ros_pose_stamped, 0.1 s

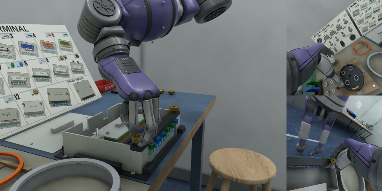R 334 36 69, 0 1 -100, -88 48 0, 16, tips 16 30 125, 24 60 127, 6 62 126, -10 40 66. L 412 353 255, 0 0 -100, -100 0 0, 96, tips 15 12 123, 21 -106 124, 4 -106 125, -13 -107 122. Base. Camera 156 400 245, 41 -88 -25, -91 -42 -1
right_pose: {position: {x: 0.3345, y: 0.0364, z: 0.0691}, orientation: {x: -0.512, y: 0.859, z: 0.003, w: 0.002}}
right_gripper: {position: 0.0165}
right_thumb: {thumb_x: 0.0162, thumb_y: 0.0296, thumb_z: 0.1252}
right_index: {index_x: 0.0243, index_y: 0.0602, index_z: 0.1266}
right_middle: {middle_x: 0.0063, middle_y: 0.0619, middle_z: 0.1261}
right_ring: {ring_x: -0.0103, ring_y: 0.0403, ring_z: 0.0658}
left_pose: {position: {x: 0.4117, y: 0.3530, z: 0.2549}, orientation: {x: -0.707, y: 0.707, z: 0.001, w: 0.001}}
left_gripper: {position: 0.0960}
left_thumb: {thumb_x: 0.0150, thumb_y: 0.0120, thumb_z: 0.1231}
left_index: {index_x: 0.0211, index_y: -0.1057, index_z: 0.1242}
left_middle: {middle_x: 0.0039, middle_y: -0.1062, middle_z: 0.1253}
left_ring: {ring_x: -0.0126, ring_y: -0.1069, ring_z: 0.1215}
base: {forward: 0.0000, left: 0.0000, turn_left: 0.000}

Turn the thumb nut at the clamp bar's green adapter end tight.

right_pose: {position: {x: 0.3346, y: 0.0361, z: 0.0697}, orientation: {x: -0.559, y: 0.829, z: 0.000, w: 0.000}}
right_gripper: {position: 0.0004}
right_thumb: {thumb_x: 0.0162, thumb_y: 0.0426, thumb_z: 0.1212}
right_index: {index_x: 0.0233, index_y: 0.0532, index_z: 0.1236}
right_middle: {middle_x: 0.0063, middle_y: 0.0569, middle_z: 0.1231}
right_ring: {ring_x: -0.0103, ring_y: 0.0400, ring_z: 0.0655}
left_pose: {position: {x: 0.4115, y: 0.3529, z: 0.2550}, orientation: {x: -0.707, y: 0.707, z: 0.001, w: 0.000}}
base: {forward: 0.0000, left: -0.0002, turn_left: 0.000}
